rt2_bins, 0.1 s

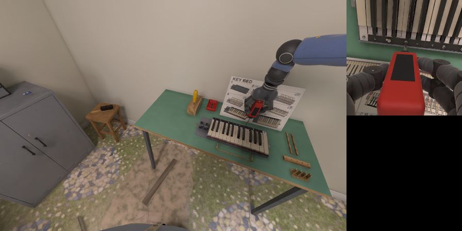R 807 -366 183, 16 -5 -98, 17 98 -2, 36, tips 0 -30 176, 15 28 177, -15 28 177. Base. Camera 132 2 704, 71 14 -69, 19 -98 -1

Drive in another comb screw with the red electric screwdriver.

0 126 124 131 128 128 127 220 128 128 128 128 128 128 128 128 128 128 128 128
